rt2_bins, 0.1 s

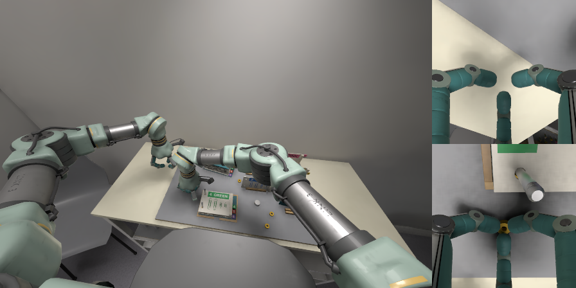R 438 174 13, 0 0 -100, -86 50 0, 12, tips 0 -14 132, 12 7 132, -12 7 132. L 525 314 81, -1 0 -100, -43 -91 0, 21, tips 0 18 132, 16 -9 133, -16 -10 132. Base. Camera 109 15 627, 74 11 -67, 15 -99 0

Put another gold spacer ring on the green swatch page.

0 128 127 133 128 128 128 255 128 128 128 128 128 129 128 128 128 142 116 123 128 128 131 218 128 128 128 128 128 128 128 128 128 128 128 128
